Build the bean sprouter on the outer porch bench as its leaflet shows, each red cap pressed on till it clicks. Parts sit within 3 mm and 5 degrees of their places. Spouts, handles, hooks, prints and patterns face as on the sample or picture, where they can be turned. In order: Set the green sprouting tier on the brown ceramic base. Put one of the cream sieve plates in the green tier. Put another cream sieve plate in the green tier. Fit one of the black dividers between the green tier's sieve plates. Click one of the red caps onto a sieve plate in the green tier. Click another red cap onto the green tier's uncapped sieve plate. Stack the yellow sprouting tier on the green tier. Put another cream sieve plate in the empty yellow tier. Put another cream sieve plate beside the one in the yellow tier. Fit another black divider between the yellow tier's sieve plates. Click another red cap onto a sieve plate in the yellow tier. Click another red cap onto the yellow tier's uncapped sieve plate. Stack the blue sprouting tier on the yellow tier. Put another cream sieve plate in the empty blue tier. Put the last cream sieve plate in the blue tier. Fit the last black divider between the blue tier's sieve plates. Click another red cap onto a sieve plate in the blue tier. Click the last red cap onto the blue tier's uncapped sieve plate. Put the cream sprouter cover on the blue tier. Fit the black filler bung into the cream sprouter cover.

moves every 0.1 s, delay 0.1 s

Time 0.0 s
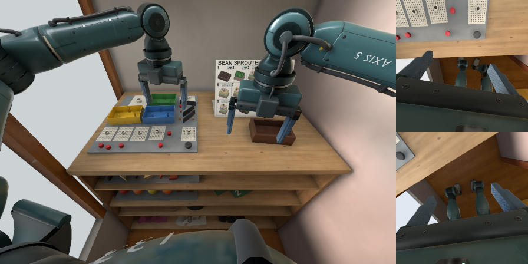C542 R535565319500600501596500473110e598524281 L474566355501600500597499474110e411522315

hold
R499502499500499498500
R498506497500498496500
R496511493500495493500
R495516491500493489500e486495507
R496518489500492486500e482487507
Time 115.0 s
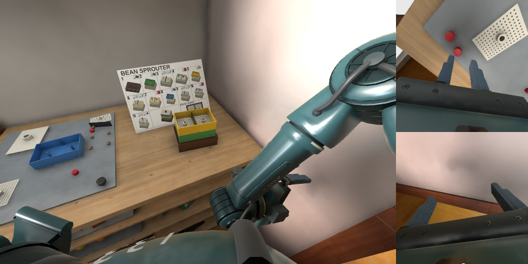C542 R565599296592532524524408532110e555519292 L344611284500600500550500587031e375549216

L497502499
hold
hold
hold
L501504500
L501508500
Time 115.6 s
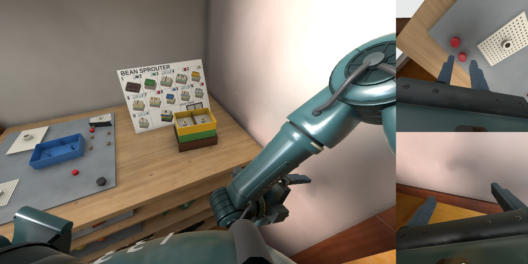C542 R565599296592532524524408532110e555519292 L341613283500600500549500587031e375549216

L501513501
L501515501
L500513501
L500508500e500506502
L500504500
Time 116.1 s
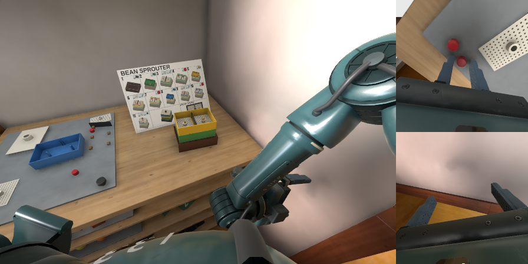C542 R565599296592532524524408532110e555519292 L342619283500600500549500587031e375550217

hold
hold
L500499500500499500469
hold
L500500500
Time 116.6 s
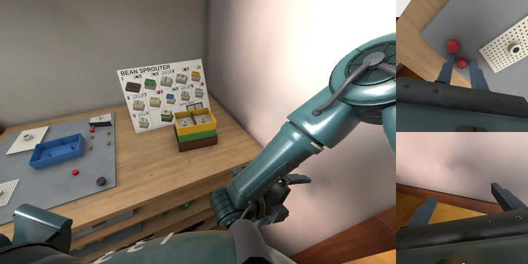C542 R565599296592532524524408532110e555519292 L342620283500600500549500587029e375552217

hold
hold
hold
L500499500
L500493500
L502485501
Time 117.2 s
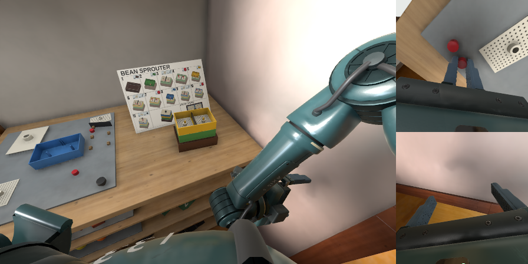C542 R565599296592532524524408532110e555519292 L342619283500600500549500587017e375551217

L509474504499502500500
L518468510499503500500
L532473518500504500500
L542481524500506500500e496498509
L547486527500507500500e494500515
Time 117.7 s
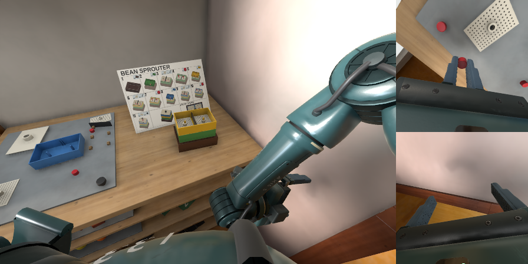C542 R565599296592532524524408532110e555519293 L352606289499600500553500585017e374547217

L548489528500507499500e493500519
L548490527500507499500e492498524
L548491527500507500500e492499527
L549492528500506500500
L549491528500506500500
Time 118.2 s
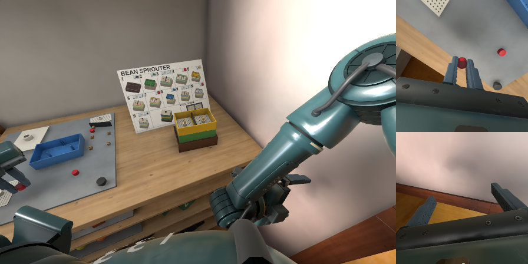C542 R566599296592532524524408532110e555520293 L379601304500600500564500577017e371548228

L548492528500507500500
L549492528501507499500
L549493528501507499500
L549493528500507500500
L549493528500507500500
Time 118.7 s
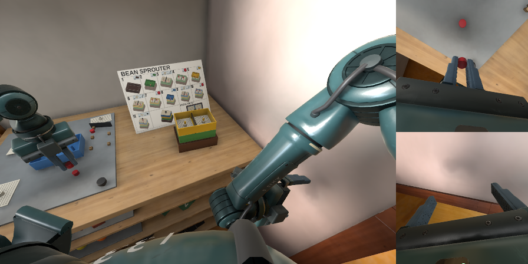C542 R565599296592532524524408532110e555520293 L405596319500600500573500568017e368543252

L549493528500507499500
L549494528500507499500
L549494528501507500500
L550494529501507500500
L549494528500507499500
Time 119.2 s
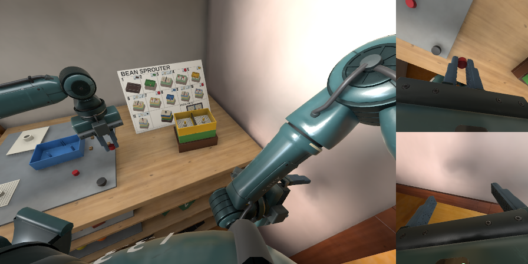C542 R565599296592532524524408532110e555520293 L432593334499600500581501558017e376538282

L549494528500507499500e532489544
L549494528501507500500e537488542
L550494528501506500500
L549495527500506500500
L549496527500507499500
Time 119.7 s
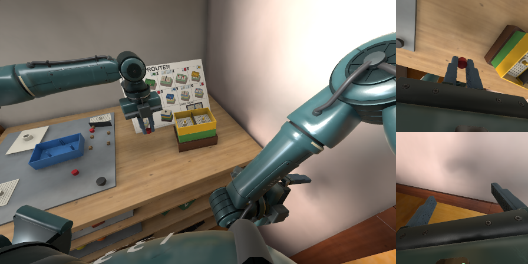C542 R565599296592532524524408532110e555519292 L459589350500600500588500548017e395532306

L550496527500507499500
L550497527500507500500
L549498527501507500500e551496520
L548498528501507499500
L547498527500507499500
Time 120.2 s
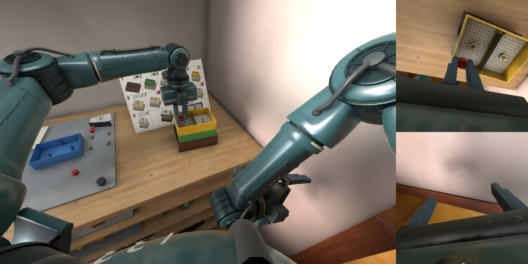C542 R565599296592532524524408532110e555519292 L486588365500600500593500536017e422531321

L541501523500506500500
L533503519501505500500
L522504513501503499500
L513505508
L505503504500501500500
